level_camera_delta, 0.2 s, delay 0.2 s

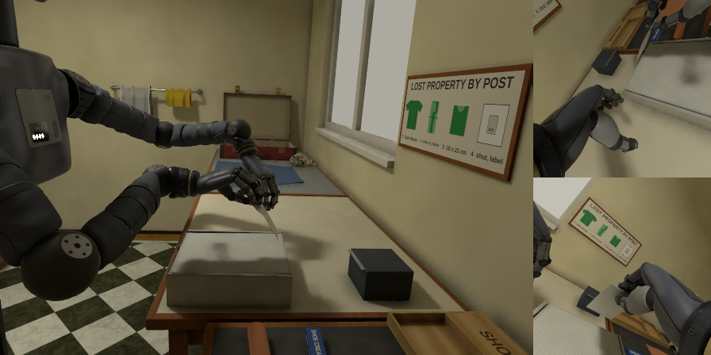R -15 239 767, 77 63 4, 63 -77 3, 0, tips 16 42 123, 21 53 125, 3 53 125, -12 53 120, -28 51 110. L -24 305 961, -11 99 -9, -81 -4 58, 78, tips 15 0 124, 21 -94 126, 4 -93 125, -12 -94 121, -27 -93 108. Base. Camera 442, 1 23 97, 100 -5 0

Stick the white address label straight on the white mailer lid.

R459504501500500499500t501511496i499490496m500495498l500500500 L500500500500500500501t500500500i500500500r500501501l500499499 B500500500
